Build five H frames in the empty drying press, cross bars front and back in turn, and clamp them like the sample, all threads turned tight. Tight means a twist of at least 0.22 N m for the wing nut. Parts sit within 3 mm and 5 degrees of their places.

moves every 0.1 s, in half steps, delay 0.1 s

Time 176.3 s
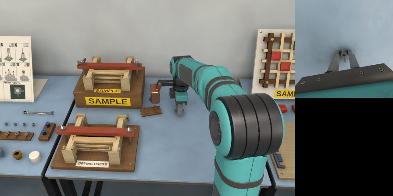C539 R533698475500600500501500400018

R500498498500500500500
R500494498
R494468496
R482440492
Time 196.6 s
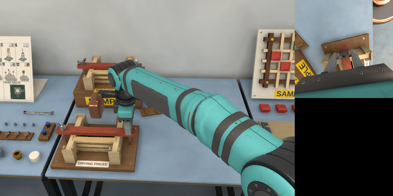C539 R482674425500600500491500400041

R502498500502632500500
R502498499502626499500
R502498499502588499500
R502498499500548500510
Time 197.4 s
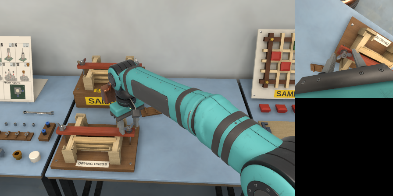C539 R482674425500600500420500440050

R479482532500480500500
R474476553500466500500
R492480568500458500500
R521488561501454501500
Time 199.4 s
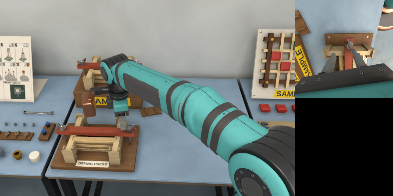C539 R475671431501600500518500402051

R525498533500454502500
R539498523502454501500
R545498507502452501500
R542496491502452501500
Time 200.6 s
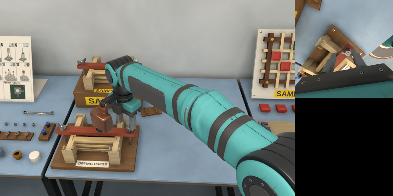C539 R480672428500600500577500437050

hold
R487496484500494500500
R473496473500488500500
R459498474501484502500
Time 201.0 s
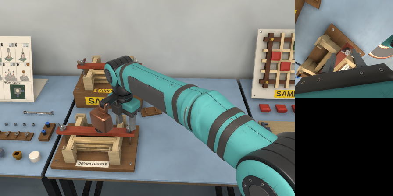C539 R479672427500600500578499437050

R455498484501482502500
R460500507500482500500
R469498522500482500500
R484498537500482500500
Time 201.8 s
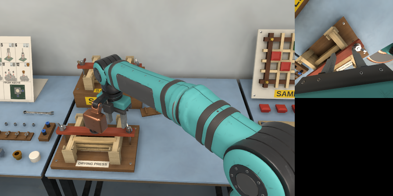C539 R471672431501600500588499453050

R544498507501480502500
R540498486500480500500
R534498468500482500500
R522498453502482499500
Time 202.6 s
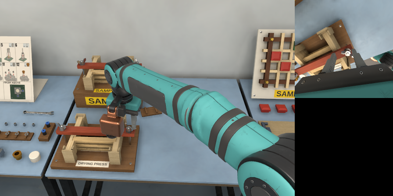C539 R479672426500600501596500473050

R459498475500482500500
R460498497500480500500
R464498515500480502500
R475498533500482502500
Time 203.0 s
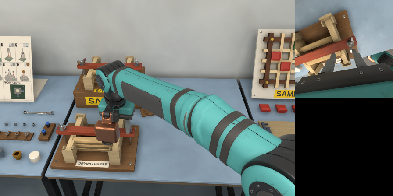C539 R473672421501600500598499483051

R486500544500482502500
R502498548500482500500
R517498547500480500500
R530498532500480500500
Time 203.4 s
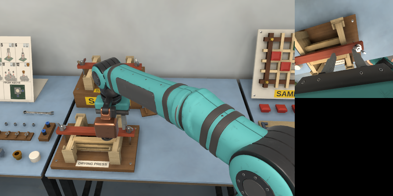C539 R470672427500600500600500493050

R541498514500480500500
R544498493500482500500
R542498476500482500500
R531498459500482500500
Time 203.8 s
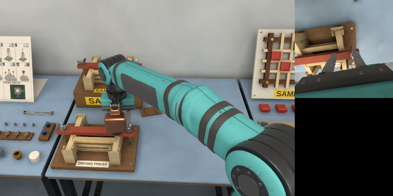C539 R475672431500600500600500503050

R519496449502482500500
R508486457
R503476470
R502472486
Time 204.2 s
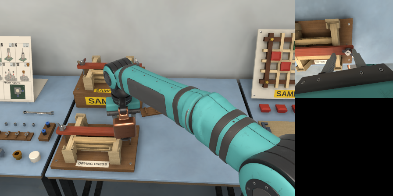C539 R479672424500600501599500513050

R503474496498498500472
R513484508
R524492514
R524498514
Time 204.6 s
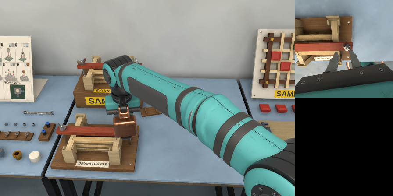C539 R479668423500600500599500514023

R517498509
hold
hold
hold
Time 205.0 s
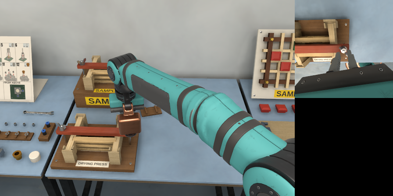C539 R482668425500600500599500515022

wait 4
R500498498
hold
hold
R500510498500506500500
R502522498500510500500
R502532498500514500500
R502532498500518500500
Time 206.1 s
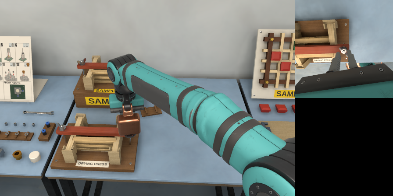C539 R482670425500600500599500512022

R500522498502536500500
R500510500502556500500
R500502498500574500500
R502500498500582500500
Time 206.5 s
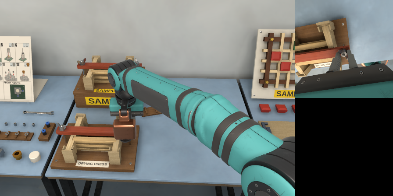C539 R482674425500600500600500496022

R502498498500584500500
R502498499500584500500
R502498499500584500500
R502498499500584500500
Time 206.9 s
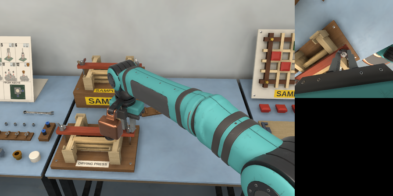C539 R482674425500600500588500452023

R502498499500586500500
R501498499500586500500
R501498499501586501500
R501498498502584501500
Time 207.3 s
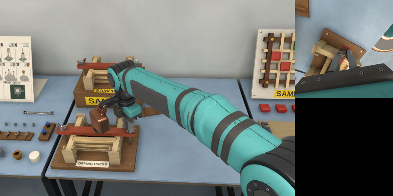C539 R482674425500600500557499418023

R501498498502584501500
R501498498500584500500
R502498499500586500500
R502498498500586500500
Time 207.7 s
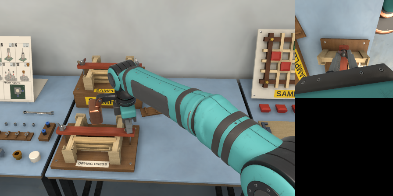C539 R482674425500600500514500401023

R502498498500586500500
R502498498502584500500
R502498498502584500500
R501498497502584499500
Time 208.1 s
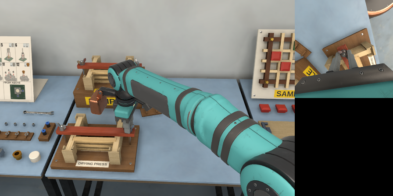C539 R482674425500600500467500406023

R501498497500584500500
R501498497500586500500
R502498499500586500500
R501498499500586500500
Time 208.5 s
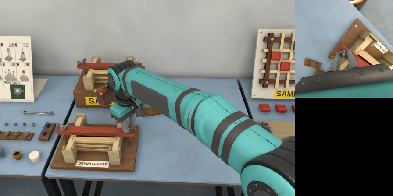C539 R482674425500600500428500430023

R501496498500584500500
R501496498500584500500
R501496498502584501500
R501498498502586501500
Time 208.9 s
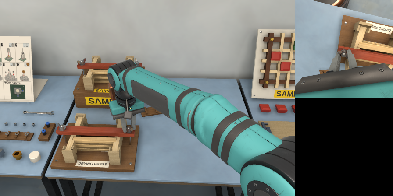C539 R482674425500600500405500470023

R502498498500586500500
R502498498500482500500
R502498498500456500494
hold
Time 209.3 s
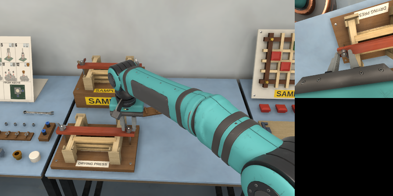C539 R482674425500600500400500507027

hold
hold
R500474498500500500510
R498450498500500500500
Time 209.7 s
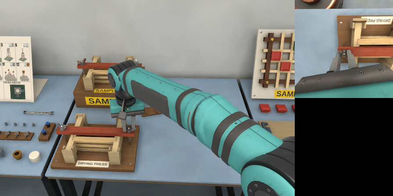C539 R482674425500600500401500484021

R486428498500496500500
R466422498500490500500
R427432498500480500500
R387446496500470500491
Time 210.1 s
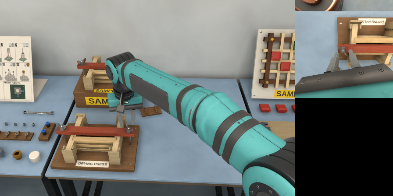C539 R480666425500600500402500482031

R354468494500460500500
R337484493500454502500
R330500493499448502500
R329510492499448502500
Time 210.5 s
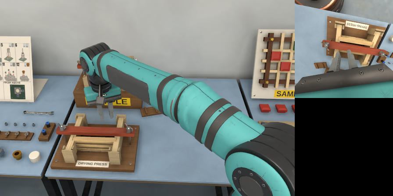C539 R460659425501600500407501464022

R333522492499450502500
R343530494499456502500
R367540494501464503500
R396542495500474503500
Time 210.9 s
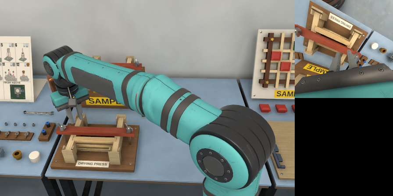C539 R433662424501600500420500440022

R436534496
hold
hold
hold
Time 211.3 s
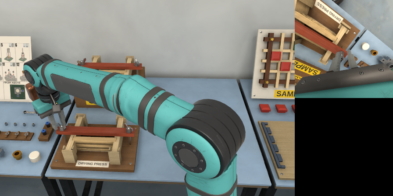C539 R420668424500600500427500431022

R501498499500500500500
hold
R502504510500502500500
R502514530500506500500
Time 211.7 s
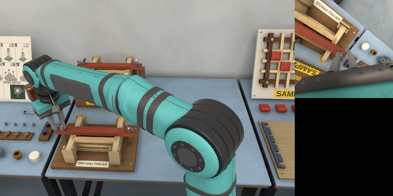C539 R419668424500600500427500431022

R502524538500510500500
R502530530500512500500
R504526514500526500500
R502524507500546500500
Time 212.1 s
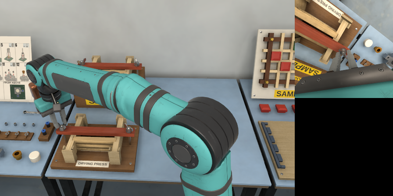C539 R420670428500600500424500435021

R502524504500566500500
R500524503500578500500
R502524501502584501500
R501524498502586501500
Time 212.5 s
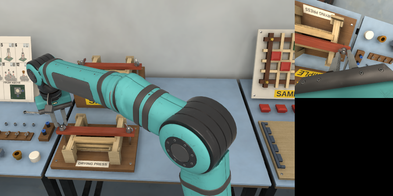C539 R420670429500600499407500464023

R503524499502586501500
R502524498500586500500
R502524498500578500500
R502524498500562502500
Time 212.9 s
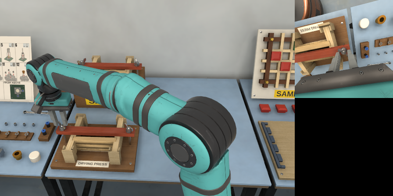C539 R420670429501600500400501510023

R502524498502546502500
R501522498502536501500
R503524497502532499500
R503524497502530499500
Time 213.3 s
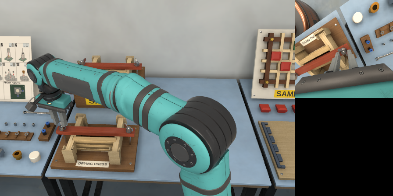C539 R420670429500600499406500535024

R503524497502530499500
R503522497503530501500
R503522496503530501500
R503522496501530502500
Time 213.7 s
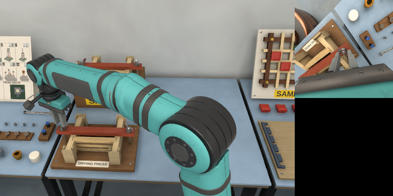C539 R420670429500600500413500549023

R502524496500530500500
R502524496500530500500
R502524496502530499500
R502522496502530499500
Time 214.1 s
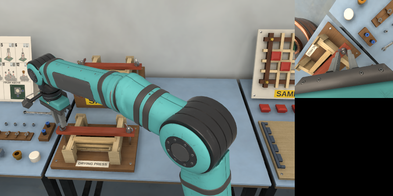C539 R420670429500600499421500561023

R502522496502530499500
R502522496502532499500
R502522496501532499500
R501522496501530499500
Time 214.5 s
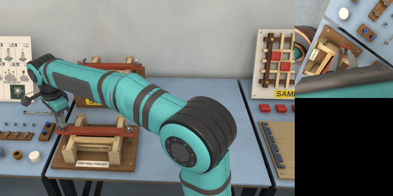C539 R420670429500600499432500573023

R503522497501540499500
R503522497503556500500
R502522497503572500500
R502522497502582501500
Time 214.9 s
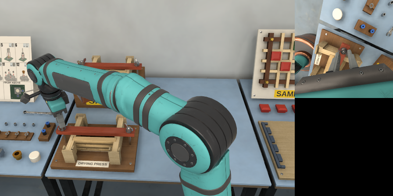C539 R420670429500600500450500587024

R502522496500576500500
R501522496501562498500
R501522496501546498500
R501522496500536498500
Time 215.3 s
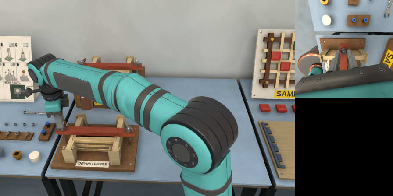C539 R420670429499600500486500599024

R500522496500532498500
R500522496500532498500
R500498498500498500500
hold
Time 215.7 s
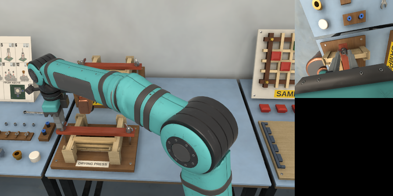C539 R420670429499600500502500600024

hold
R504498498
hold
R504498498502500500508
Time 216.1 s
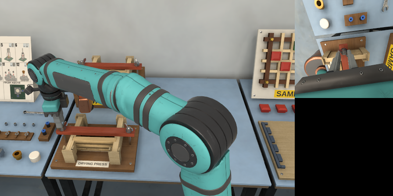C539 R419670429499600499496501600022

R504490498
R504476498
R502454498
R502432498500500500520
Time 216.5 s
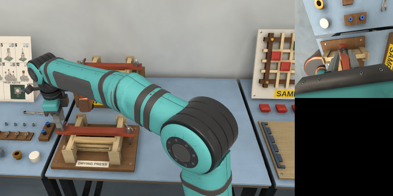C539 R420669429499600500496500600030

R500404498
R502382496
R502364496
R502360496
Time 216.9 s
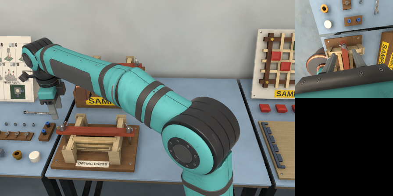C539 R420654429499600500496500600050

R502392498
R502434498
hold
hold
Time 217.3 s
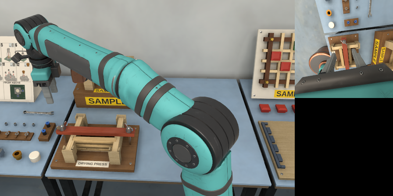C539 R420638429499600500496500600050

hold
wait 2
R504530498500486498472
R504566498502472498500
R504604498502458498500
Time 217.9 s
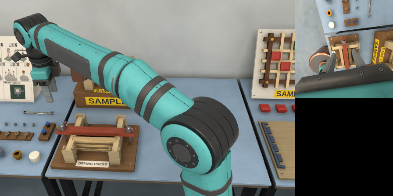C539 R420639429499600500495500600040

R502622498500452498500
R502618498500454500500
R502604499500458500500
R502578499500466500500
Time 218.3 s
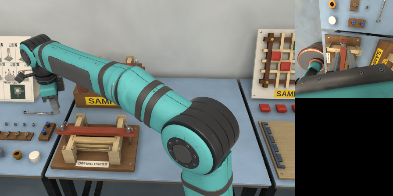C539 R420656429500600500471500596022

R503554497500476500500
R503530497500486500500
hold
hold
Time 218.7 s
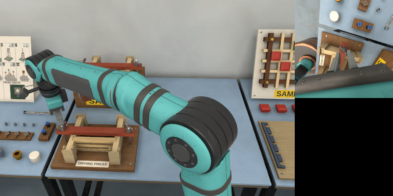C539 R420667429500600500456501590022

R503498499
hold
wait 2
R501508498502502501500
R501520498502504501500
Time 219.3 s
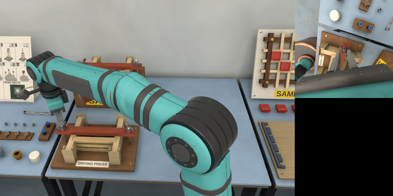C539 R420668429500600500456500590022

R501530498502506501500
R501530498500510500500
R501520498500520500500
R503510499500532500500
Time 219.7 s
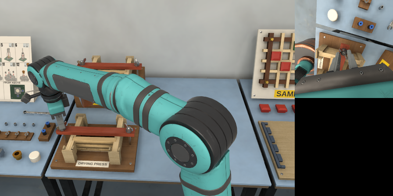C539 R420673429500600500459500591022

R503500499500540500500
R503498499500544500500
R503496499500544500500
R500496498500546500500
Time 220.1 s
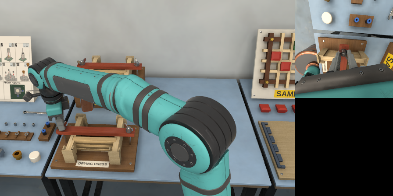C539 R420674429500600500479500598022

R502496498500546500500
R500496498502546500500
R502496498502544500500
R502496498500544502500
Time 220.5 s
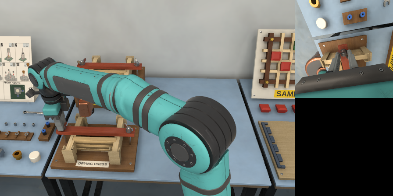C539 R420674429500600500504500600024

R502496498500494500500
hold
hold
hold
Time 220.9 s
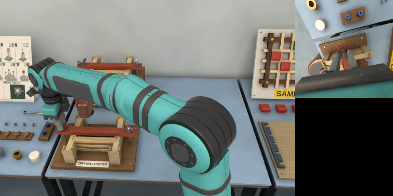C539 R420674429501600500505500600022

hold
R502486498500500500508
R502472498
R502448498
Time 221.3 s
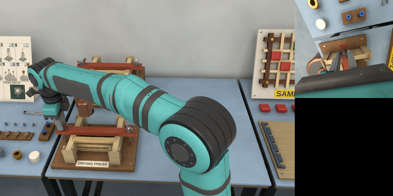C539 R420673429501600500504500600030

R502428498500500500520
R502400498
R502378500
R502364498
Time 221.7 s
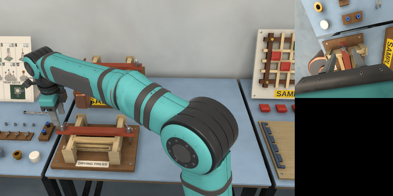C539 R420661429501600500504500600050

R502366498
R502400498
R502442498
hold
